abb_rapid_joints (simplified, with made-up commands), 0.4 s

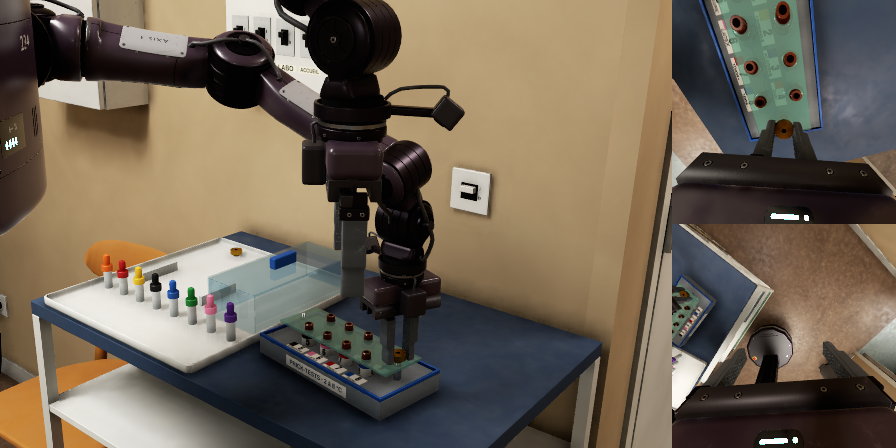R joints 135 33 -130 99 -72 34 148, 505 -201 355, 0 0 -100, 0 -100 0, 110. L joints 85 10 -119 49 -63 16 -113, 609 137 76, 0 -1 -100, 91 40 0, 24. Torso joints 892. Base. Camera 452 -897 620, 6 95 -31, 100 -5 2
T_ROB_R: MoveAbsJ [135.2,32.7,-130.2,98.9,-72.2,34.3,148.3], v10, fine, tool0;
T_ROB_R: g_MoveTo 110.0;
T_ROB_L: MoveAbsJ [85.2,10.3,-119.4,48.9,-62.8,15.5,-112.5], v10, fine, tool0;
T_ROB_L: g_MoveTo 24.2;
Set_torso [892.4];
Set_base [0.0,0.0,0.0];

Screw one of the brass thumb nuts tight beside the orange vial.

T_ROB_R: MoveAbsJ [135.3,32.8,-130.1,99.0,-72.2,34.3,148.4], v10, fine, tool0;
T_ROB_L: MoveAbsJ [89.3,8.9,-129.0,52.5,-56.4,21.9,-142.5], v100, fine, tool0;
T_ROB_L: g_MoveTo 0.2;
Set_base [-0.1,0.0,0.0];
